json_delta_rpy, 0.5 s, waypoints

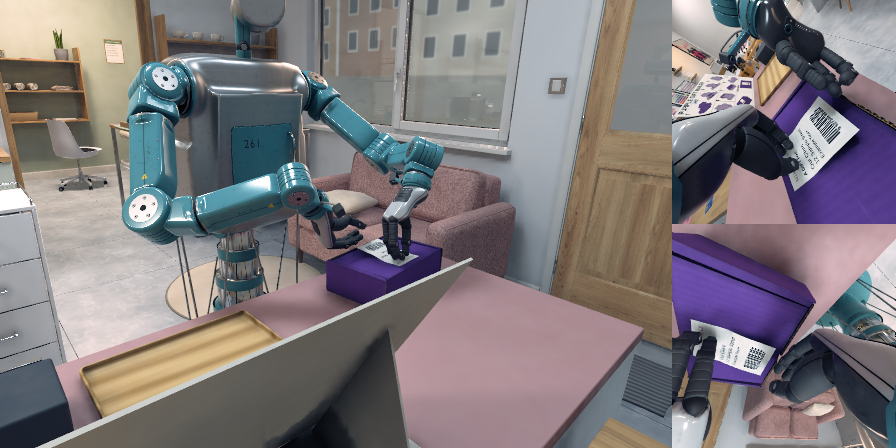R 450 4 910, 23 96 -14, -39 -5 -92, 11, tips 16 34 124, 21 60 126, 4 61 125. L 559 14 886, 18 0 -98, -2 100 0, 14, tips 14 -32 125, 21 -62 126, 4 -62 125. Base. Camera 1009 -732 1223, -62 72 -31, 76 65 2

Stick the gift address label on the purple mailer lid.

{"right": {"position": {"x": -1.9, "y": -31.1, "z": 3.5}, "rotation": {"roll": -12.1, "pitch": -26.7, "yaw": 17.1}, "thumb": {"thumb_x": 0.0, "thumb_y": -0.4, "thumb_z": 0.0}, "index": {"index_x": 0.1, "index_y": 0.5, "index_z": 0.1}, "middle": {"middle_x": 0.0, "middle_y": 0.1, "middle_z": 0.0}}, "left": {"position": {"x": 0.6, "y": 0.9, "z": -4.7}, "rotation": {"roll": 0.2, "pitch": 0.1, "yaw": 0.1}, "thumb": {"thumb_x": 2.0, "thumb_y": 0.0, "thumb_z": -1.0}, "index": {"index_x": -0.2, "index_y": -2.3, "index_z": 0.6}, "middle": {"middle_x": 0.0, "middle_y": 0.3, "middle_z": -0.7}}, "base": {"forward": 0.0, "left": -0.1, "turn_left": 0.0}}
